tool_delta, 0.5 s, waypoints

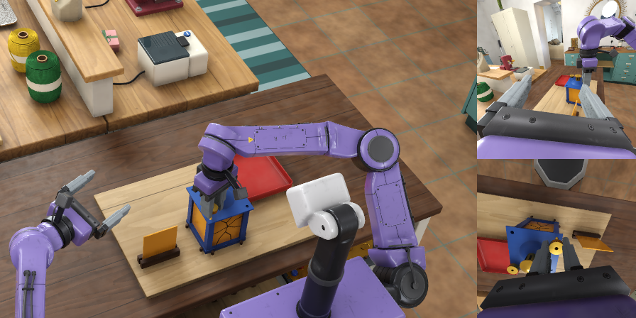R 84 1386 1194, 0 100 0, -68 0 -73, 26. L -145 1258 1100, 59 7 81, 76 29 -58, 94. Camera 1566, 7 71 70, 99 -10 0

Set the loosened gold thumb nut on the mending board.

R509451461500500579486 L500500500
